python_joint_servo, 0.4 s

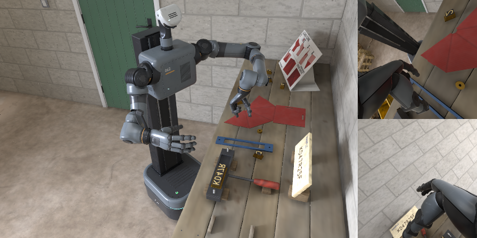R joints 17 17 36 122 75 -78 46, 560 -312 355, 29 94 -16, 95 -27 13, 96, tips 17 -13 122, 29 106 123, 6 107 125, -18 107 121. L joints 50 69 -50 110 -85 88 55, 448 163 138, 47 -9 -88, 88 19 44, 46, tips 17 -4 123, 27 -89 125, 6 -44 75, -13 -40 67. Torso joints 637. Base. Camera 1228 -823 1056, -65 47 -60, 63 77 -8
right.servo_j([0.290, 0.301, 0.624, 2.123, 1.302, -1.353, 0.804])
right.gripper.move(0.096)
right.move_thumb(0.017, -0.013, 0.122)
right.move_index(0.029, 0.106, 0.123)
right.move_middle(0.006, 0.107, 0.125)
right.move_ring(-0.018, 0.107, 0.121)
left.servo_j([0.874, 1.213, -0.875, 1.919, -1.476, 1.541, 0.959])
left.gripper.move(0.046)
left.move_thumb(0.017, -0.004, 0.123)
left.move_index(0.027, -0.089, 0.125)
left.move_middle(0.006, -0.044, 0.075)
left.move_ring(-0.013, -0.040, 0.067)
torso.move(0.637)
base.move(0.000, 0.000, 0.000)

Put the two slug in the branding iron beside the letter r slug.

right.servo_j([0.290, 0.301, 0.625, 2.123, 1.302, -1.353, 0.804])
left.servo_j([0.455, 1.659, -0.681, 2.094, -1.123, 1.213, 0.962])
left.move_index(0.028, -0.088, 0.125)
left.move_middle(0.006, -0.044, 0.074)
